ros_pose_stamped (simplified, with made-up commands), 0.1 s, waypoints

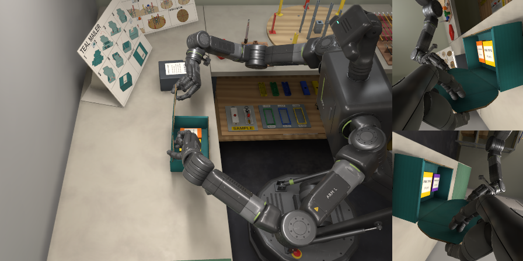R 614 -128 923, 71 46 -54, -54 84 0, 23, tips 15 20 124, 24 56 126, 6 60 126, -10 40 66, -21 39 60. L 617 123 924, 70 -46 -54, 55 83 0, 25, tips 15 -21 124, 23 -59 126, 6 -64 125, -10 -40 66, -21 -39 60. Base. Camera 572 926 1922, -2 -66 -75, -100 0 2
right_pose: {position: {x: 0.6144, y: -0.1282, z: 0.9226}, orientation: {x: -0.251, y: 0.842, z: 0.134, w: 0.459}}
right_gripper: {position: 0.0230}
right_thumb: {thumb_x: 0.0149, thumb_y: 0.0200, thumb_z: 0.1244}
right_index: {index_x: 0.0238, index_y: 0.0558, index_z: 0.1259}
right_middle: {middle_x: 0.0064, middle_y: 0.0602, middle_z: 0.1259}
right_ring: {ring_x: -0.0096, ring_y: 0.0403, ring_z: 0.0662}
right_little: {little_x: -0.0209, little_y: 0.0387, little_z: 0.0597}
left_pose: {position: {x: 0.6170, y: 0.1226, z: 0.9240}, orientation: {x: 0.252, y: 0.841, z: -0.139, w: 0.459}}
left_gripper: {position: 0.0248}
left_thumb: {thumb_x: 0.0147, thumb_y: -0.0214, thumb_z: 0.1244}
left_index: {index_x: 0.0234, index_y: -0.0589, index_z: 0.1256}
left_middle: {middle_x: 0.0065, middle_y: -0.0636, middle_z: 0.1254}
left_ring: {ring_x: -0.0103, ring_y: -0.0400, ring_z: 0.0659}
left_little: {little_x: -0.0211, little_y: -0.0388, little_z: 0.0596}
base: {forward: 0.0000, left: 0.0000, turn_left: 0.000}

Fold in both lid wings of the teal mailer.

right_pose: {position: {x: 0.6118, y: -0.1263, z: 0.9227}, orientation: {x: -0.233, y: 0.846, z: 0.125, w: 0.463}}
right_gripper: {position: 0.0192}
right_thumb: {thumb_x: 0.0152, thumb_y: 0.0221, thumb_z: 0.1242}
right_index: {index_x: 0.0238, index_y: 0.0516, index_z: 0.1258}
right_middle: {middle_x: 0.0063, middle_y: 0.0614, middle_z: 0.1252}
right_ring: {ring_x: -0.0097, ring_y: 0.0403, ring_z: 0.0666}
right_little: {little_x: -0.0206, little_y: 0.0386, little_z: 0.0597}
left_pose: {position: {x: 0.6146, y: 0.1200, z: 0.9241}, orientation: {x: 0.235, y: 0.844, z: -0.129, w: 0.464}}
left_gripper: {position: 0.0221}
left_thumb: {thumb_x: 0.0152, thumb_y: -0.0231, thumb_z: 0.1242}
left_index: {index_x: 0.0233, index_y: -0.0554, index_z: 0.1255}
left_middle: {middle_x: 0.0064, middle_y: -0.0639, middle_z: 0.1254}
left_ring: {ring_x: -0.0104, ring_y: -0.0400, ring_z: 0.0659}
left_little: {little_x: -0.0215, little_y: -0.0388, little_z: 0.0597}
base: {forward: 0.0000, left: -0.0005, turn_left: 0.000}
